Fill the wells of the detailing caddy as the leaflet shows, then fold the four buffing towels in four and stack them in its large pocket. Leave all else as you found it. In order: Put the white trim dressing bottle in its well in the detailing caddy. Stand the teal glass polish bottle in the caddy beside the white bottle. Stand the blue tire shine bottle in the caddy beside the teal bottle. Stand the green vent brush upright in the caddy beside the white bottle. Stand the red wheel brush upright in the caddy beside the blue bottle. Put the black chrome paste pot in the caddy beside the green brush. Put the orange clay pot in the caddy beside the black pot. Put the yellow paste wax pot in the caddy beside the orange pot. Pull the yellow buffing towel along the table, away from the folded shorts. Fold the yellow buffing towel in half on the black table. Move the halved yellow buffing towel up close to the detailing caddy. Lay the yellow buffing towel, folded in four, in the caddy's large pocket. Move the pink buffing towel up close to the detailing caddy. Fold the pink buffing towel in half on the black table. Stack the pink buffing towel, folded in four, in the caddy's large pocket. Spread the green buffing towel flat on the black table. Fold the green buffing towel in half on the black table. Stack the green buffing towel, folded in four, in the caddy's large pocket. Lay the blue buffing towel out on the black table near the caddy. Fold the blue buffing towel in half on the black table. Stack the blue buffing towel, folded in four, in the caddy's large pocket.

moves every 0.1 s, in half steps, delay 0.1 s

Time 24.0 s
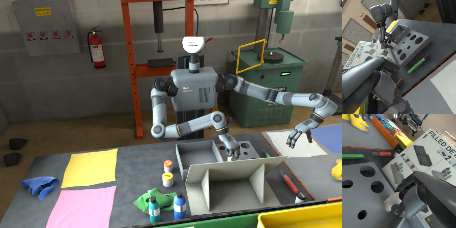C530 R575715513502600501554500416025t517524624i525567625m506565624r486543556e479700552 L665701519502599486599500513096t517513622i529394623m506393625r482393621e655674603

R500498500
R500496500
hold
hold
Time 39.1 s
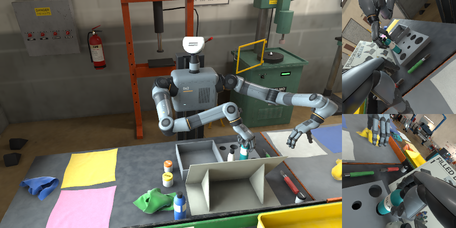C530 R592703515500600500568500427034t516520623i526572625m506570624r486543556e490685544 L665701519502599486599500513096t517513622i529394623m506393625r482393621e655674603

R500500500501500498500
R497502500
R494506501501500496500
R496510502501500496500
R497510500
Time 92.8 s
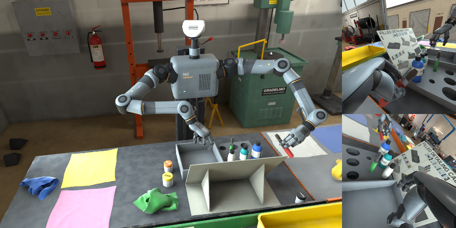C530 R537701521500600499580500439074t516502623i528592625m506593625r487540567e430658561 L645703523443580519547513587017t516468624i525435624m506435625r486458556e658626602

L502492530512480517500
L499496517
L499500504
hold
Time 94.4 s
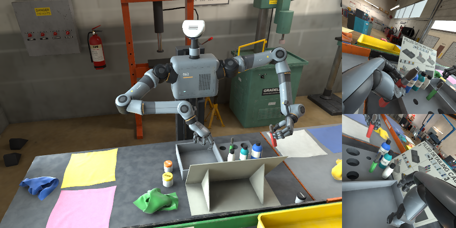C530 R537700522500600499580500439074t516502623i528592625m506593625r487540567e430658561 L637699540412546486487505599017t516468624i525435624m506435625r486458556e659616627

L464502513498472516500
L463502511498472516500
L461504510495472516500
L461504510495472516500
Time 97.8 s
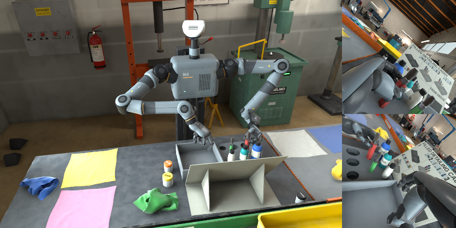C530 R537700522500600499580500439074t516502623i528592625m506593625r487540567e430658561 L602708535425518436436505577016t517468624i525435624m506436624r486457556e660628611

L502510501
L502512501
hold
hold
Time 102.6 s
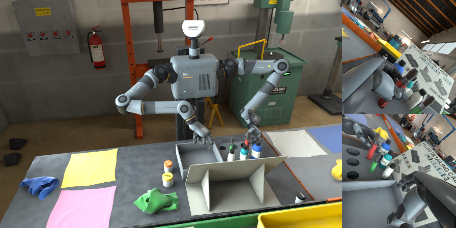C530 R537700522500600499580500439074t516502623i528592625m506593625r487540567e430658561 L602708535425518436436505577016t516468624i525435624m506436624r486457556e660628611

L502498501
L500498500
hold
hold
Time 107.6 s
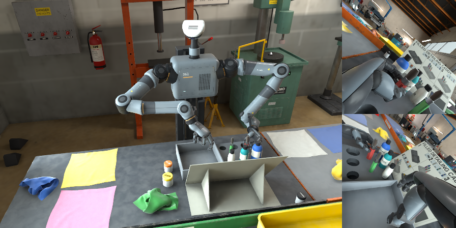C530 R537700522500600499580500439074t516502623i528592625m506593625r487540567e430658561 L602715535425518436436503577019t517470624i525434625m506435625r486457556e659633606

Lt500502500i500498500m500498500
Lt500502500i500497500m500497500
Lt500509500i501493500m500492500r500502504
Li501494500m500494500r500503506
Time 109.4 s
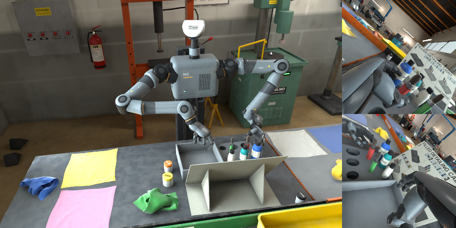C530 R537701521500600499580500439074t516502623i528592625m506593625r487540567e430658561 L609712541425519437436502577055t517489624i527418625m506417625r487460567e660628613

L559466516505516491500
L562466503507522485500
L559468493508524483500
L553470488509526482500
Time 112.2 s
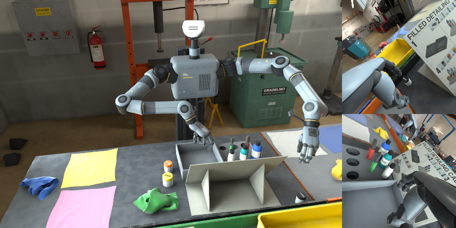C530 R537700522500600499580500439074t516502623i528592625m506593625r487540567e430658561 L646688476492600501520500598056t517489623i527417625m506417625r487460567e650618586

L487512408497496490500
L489514414497496490500
L490510436
L494508459
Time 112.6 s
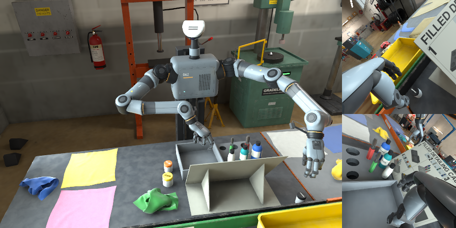C530 R537701521500600499580500439074t516502623i528592625m506593625r487540567e430658561 L643690457499600501518499598056t517489623i527417625m506417625r487460567e635627567

L498504480
L499502494498500499500
hold
hold
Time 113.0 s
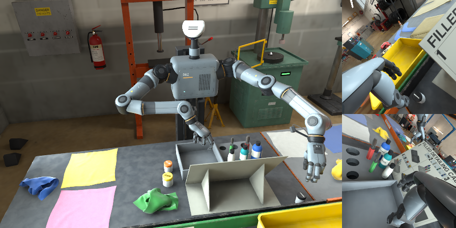C530 R537700521500600499580500439074t516502623i528592625m506593625r487540567e430658561 L642691453500600500518500598056t517489623i527417625m506417625r487460567e626635560

hold
L500504500
R500498500e500500497 L500510500e506500502
Re499504494 L499516502e506510502
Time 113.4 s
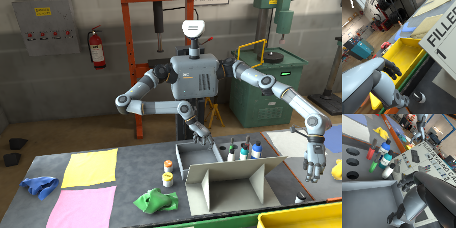C530 R537700521500600499580500439074t516502623i528592625m506593625r487540567e430658561 L642691453500600500518500598056t517489623i527417625m506417625r487460567e627635561

Re499510494 L502522501e503522502
Re499514494 L502530501e502528501
R500498500e501518493 L500534500e500534500
Re501520493 L500536500e500538500
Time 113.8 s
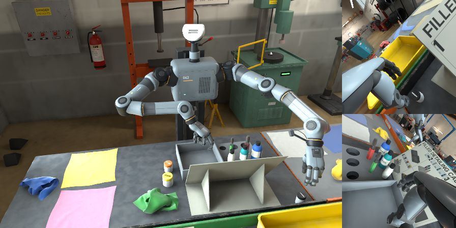C530 R537700521500600499580500439074t516502623i528592625m506593625r487540567e430660560 L642697453500600500518500598056t517489623i527417625m506417625r487460567e627639561

Re501520493 L500538500e500538500
Re501518493 L500538500e500538500
Re501518493 L500538500e500540500
Re501520493 L500538500e502540501
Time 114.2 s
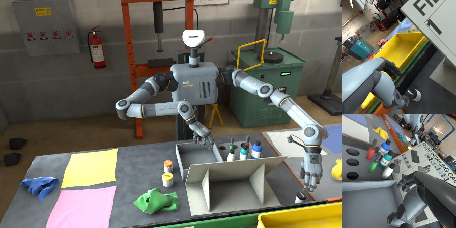C530 R537700521500600499580500440074t516502623i528592625m506593625r487540567e430664558 L642705453500600500518500598056t517489623i527417625m506417625r487460567e627647561

Re502522491 L500536500e502538501
Re502518494 L500530500e502532501
Re501514496 L500526500e502526501
R500500503 L500520500e497520500
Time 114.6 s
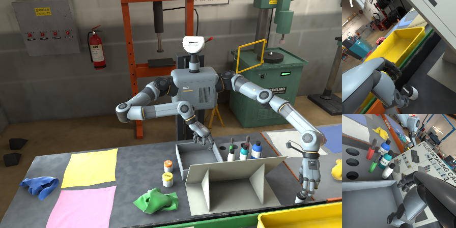C530 R537700521500600499580500439074t516502623i528592625m506593625r487540567e430669557 L642713453500600500518500598056t517489623i527417625m506417625r487460567e627655561

L499514502e500514500
L500506500e499506502
Le499504502
hold
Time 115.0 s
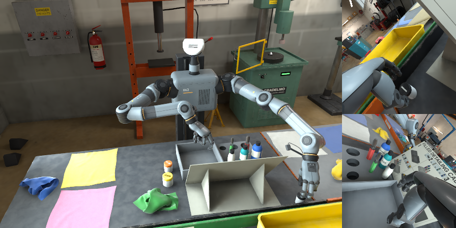C530 R537700522500600499580500439074t516502623i528592625m506593625r487540567e430670556 L642716453500600500518500598056t517489623i527417625m506417625r487460567e627658561

hold
L499502502t500498501m500502500
L502504501t500494501i500504500m500505500
L502508501t500494500
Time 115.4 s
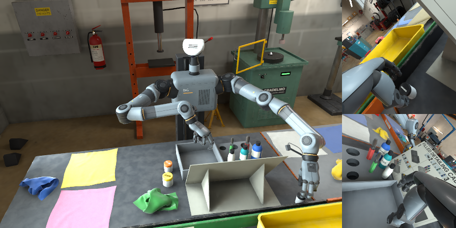C530 R537700521500600499580500439074t516502623i528592625m506593625r487540567e430670556 L642716453500600500518500598055t517489624i527417625m506417625r487460567e627659561

L502514501i500505500m500505500
L503516500t500499499i500501499m500502499
L503518500t500493499i500504499m500505499r500500499
L500520500t500499500i500502500m500502500r500501500
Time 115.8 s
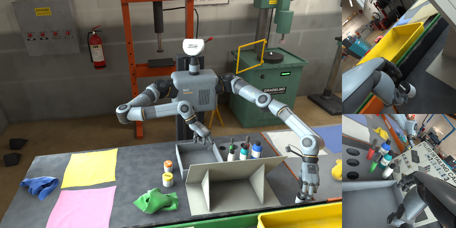C530 R537700521500600499580500439074t516502623i528592625m506593625r487540567e430670556 L643719453500600500518500598044t517483623i526422625m506423625r487460567e627661561

L500522500t500493500i500505500m500504500r500500499
L500522500t500503500i500500501m500498500r500500501e487522494
L500522500i500499500m500496500e487520497
L500520500m500493501e490518497
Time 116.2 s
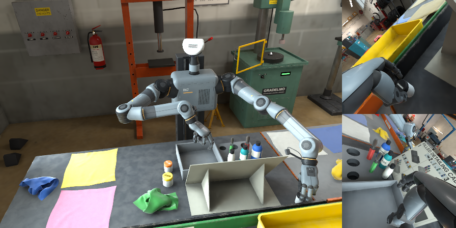C530 R537700522500600499580500439074t516502623i528592625m506593625r487540567e430670556 L643722453500600499518501598037t517480623i526425625m506429624r487460566e625665560

L500520500e493516497
L500516497m500491502e493510499
Lm500490502e493510497
R501504493 L498516499m500488502e494508498
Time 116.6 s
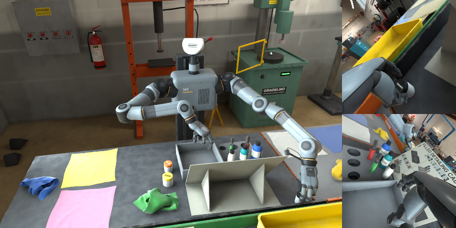C530 R537700522500600499580499440074t516502623i528592625m506593625r487540567e430670556 L643723453500600497518503598040t517483623i526424625m506430623r487460567e623667560

L498516499m500487502e494506498
Lm500485502e496504499
Lm500484502
Lt500497501i500503500m500495502
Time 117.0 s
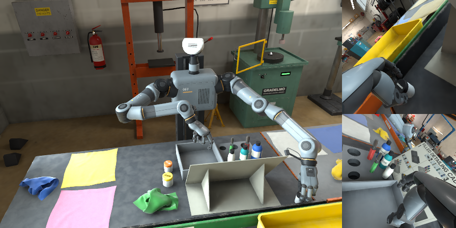C530 R536700523500600499580499440074t516502623i528592625m506593625r487540567e430670556 L643723453500600497518503598040t517483623i526424625m506430624r487460567e623668560

Lt500495500i500505500m500501501
Lt500495500m500503501
Lt499500500i500505500m500500501
R504502495 L499514504i500505500m500497501
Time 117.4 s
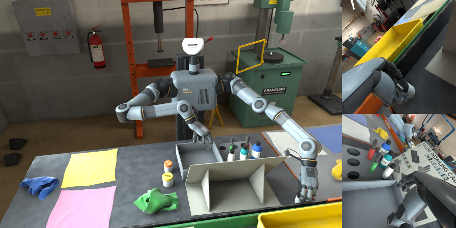C530 R536700522500600499580500439074t516502623i528592625m506593625r487540567e430670556 L643723452500600497518503598034t517481624i526428625m506434624r487460567e623668559

Lt500499500i500505500
Li500505500
Lt500498500i500501500m500499500
Lt501488498i500504499m500504499r500500499
Lt502478495i499508497m500508497r500500497
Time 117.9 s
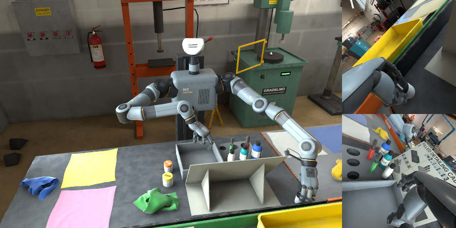C530 R536700522500600499580500439074t516502623i528592625m506593625r487540567e430670556 L643723453500600498518502598033t517482624i525433625m506434624r487460567e623667559

Lt502471493i499512497m500511496
Li499512497r500500497
L499510502m500512496r500500497
Li499513496r500500497
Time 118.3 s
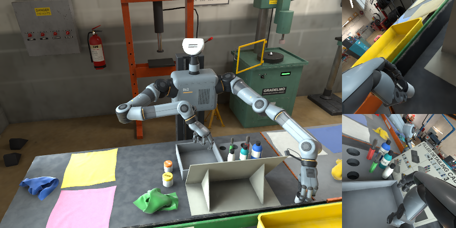C530 R537700522500600499580500439074t516502623i528592625m506593625r487540567e430670556 L643724453500600498518502598029t516480624i525433625m506435624r487460564e623667559

Lr500500497
hold
L499506502r500500497
L499502502
L500494503
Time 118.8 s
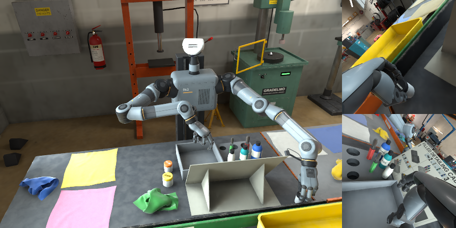C530 R537700522500600499580500439074t516502623i528592625m506593625r487540567e430670556 L643724453500600499518501598029t516480624i525434624m506435624r487460560e623667559

L499484504r500499498
L499476504t503480496i499509498m500509497
L499474504t503481496i499508498
L499480502r500498499
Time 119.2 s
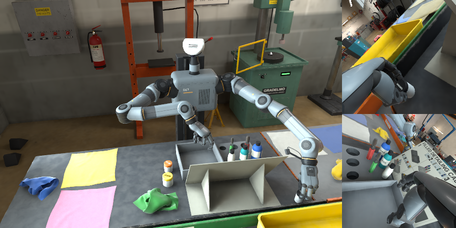C530 R537700521500600499580500439074t516502623i528592625m506593625r487540567e430670556 L643721453500600500518500598030t516480624i525433624m506435624r487459557e627661561

L499488502
hold
hold
hold
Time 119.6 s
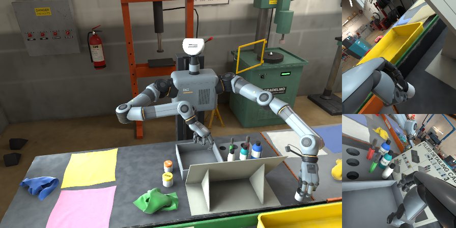C530 R537700521500600499580500439074t516502623i528592625m506593625r487540567e430670556 L643718454500600500518500598030t517480624i525433625m506435624r486457556e628658562

hold
L501496508
L501492518500502500500e531474519
L505482535500506500500e545462536
L506476551500508500500
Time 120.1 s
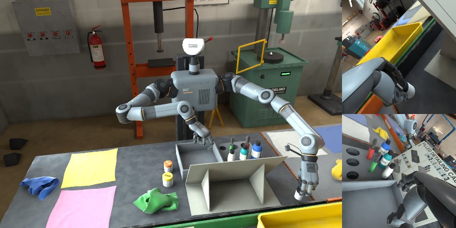C530 R537701521500600499580500439074t516502623i528592625m506593625r487540567e430670556 L643718455500600500518500598030t517480624i525433625m506435624r486457556e631656564

L506476563500508500500t501479495i499510497
L503480574500510500500t501477494i499511497m500511496
L501484582500510500500t502474493i499512496m500512495
L499486591502508501500t502473493i499513496
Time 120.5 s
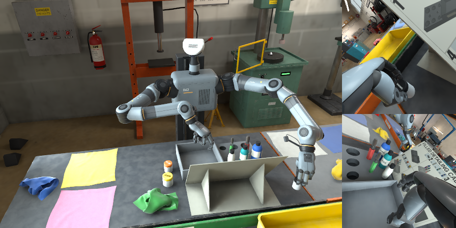C530 R537700521500600499580500439074t516502623i528592625m506593625r487540567e430670556 L644713469501600499525501597030t516480624i525433625m506435624r486457556e644645576

L499488594502508501500
L498488596502508501500
L498490596502508501500
L499490594502508501500
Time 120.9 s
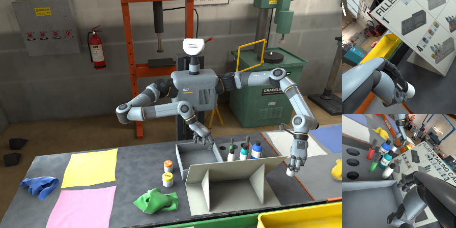C530 R537700521500600499580500439074t516502623i528592625m506593625r487540567e430670556 L644711489501600499530501595029t516480624i525433624m506435624r486457556e653637595

L500492592503508500500
L499492584503508500500
L500494564502506501500
L500496541502504501500
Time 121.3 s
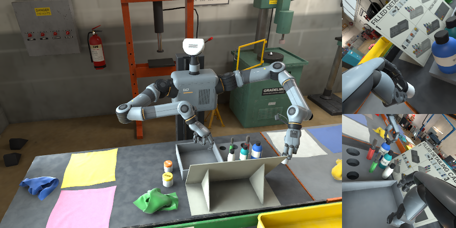C530 R537700521500600499580500439074t516502623i528592625m506593625r487540567e430670556 L644709508501600499536501593029t516480624i525433624m506435624r486457556e657635614

L501500521
hold
Lt504473493m500513495
L500500500502500501500
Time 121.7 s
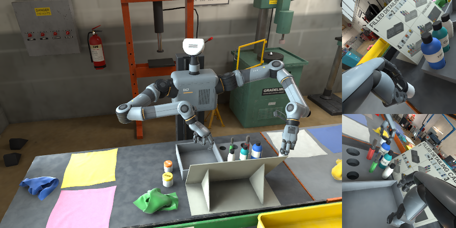C530 R537700521500600499580500439074t516502623i528592625m506593625r487540567e430670556 L644708514501600499537500593029t516480624i525433624m506435624r486457556e657635619

hold
hold
L500500500
R500502500e502500501 Le500492497
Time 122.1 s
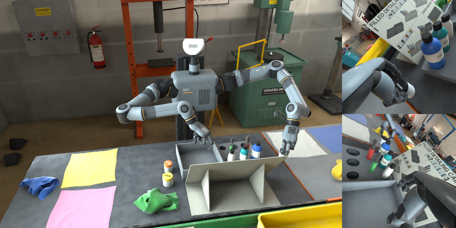C530 R537700521500600499580500439074t516502623i528592625m506593625r487540567e430670556 L644708514500600500537500593029t517480624i525433624m506435624r486457556e657635619

Re500496503
L500500500
Re499490504 Le499484494
Re499486504 Le501478493
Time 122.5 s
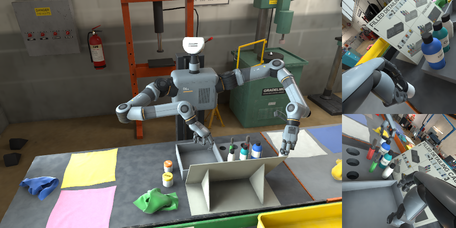C530 R537701521500600499580500439074t516502623i528592625m506593625r487540567e430670556 L644708514500600500537500593029t517480624i525433624m506435624r486457556e657633618

R500500500e498484506 Le502476491
Re498486506 Le502476491
Re499484507 Le500474490
Re499482507 Le502472488
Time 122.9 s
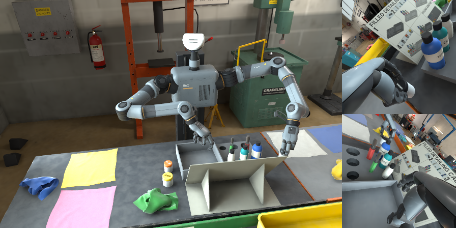C530 R537701522500600499580500439074t516502623i528592625m506593625r487540567e430666558 L644708514500600500537500593029t517480624i525433624m506435624r486457556e658628616

Re499480507 Le501470486
Re499480507 Le501470486
R500502500e501480508 L500500500e501472486
Re501478508 Le501472486
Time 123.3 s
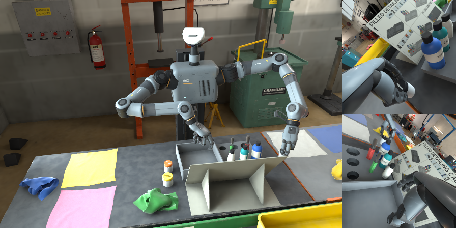C530 R537701521500600500580500439074t516502623i528592625m506593625r487540567e430662559 L644708514500600500537500593029t517480624i525433624m506435624r486457556e658621614

Re501478508 Le501472486
Re501480508 Le501474486
Re501480508 Le500476487
Re501480508 Le502478488
